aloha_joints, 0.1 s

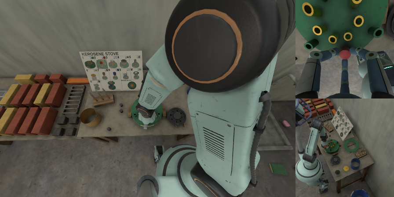R joints -42 24 140 -22 12 -167, 221 215 90, 1 0 -100, -64 -77 -1, 30, tips 0 -23 146, 20 12 146, -20 12 147. Torso joints 294. Base. Head 0 62. Camera 35 210 747, 46 0 -89, 0 -100 0
[-0.729, 0.414, 2.437, -0.384, 0.213, -2.916, 0.21, 0.000, -0.023, 0.146, 0.020, 0.012, 0.146, -0.020, 0.012, 0.147, 0.294, 0.000, 0.000, 0.000, 0.001, 1.088]

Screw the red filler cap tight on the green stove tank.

[-0.728, 0.415, 2.433, -0.383, 0.216, -2.735, 0.00, 0.000, -0.006, 0.138, -0.002, 0.000, 0.133, 0.002, -0.001, 0.134, 0.294, 0.000, 0.000, 0.000, -0.001, 1.085]
